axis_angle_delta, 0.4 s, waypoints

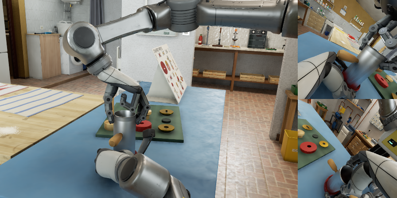R 590 -135 133, 0 0 -100, -93 -36 0, 53, tips 13 17 134, 26 86 135, 7 85 135, -11 46 60. L 591 -121 26, -2 -92 -39, -100 1 4, 45, tips 12 -8 134, 16 -91 135, 7 -48 67, -11 -47 60. Base. Camera 395 511 381, 19 -94 -27, -98 -21 4

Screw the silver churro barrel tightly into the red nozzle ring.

right position: -0.2 -0.2 -0.4; rotation: 0.01 0.00 -1.00 49.4; gripper: 3.8; thumb: 0.2 3.0 -0.7; index: -0.2 -1.4 -0.2; middle: -0.1 -1.3 -0.3; ring: 0.0 0.0 0.0
left position: 0.0 0.0 0.0; rotation: 0.49 0.82 0.30 0.1; gripper: 3.1; thumb: 0.1 -2.4 -0.2; index: 0.2 2.2 -0.3; middle: 0.0 0.0 0.0; ring: 0.0 0.1 0.0
base: 0.0 0.0 0.0
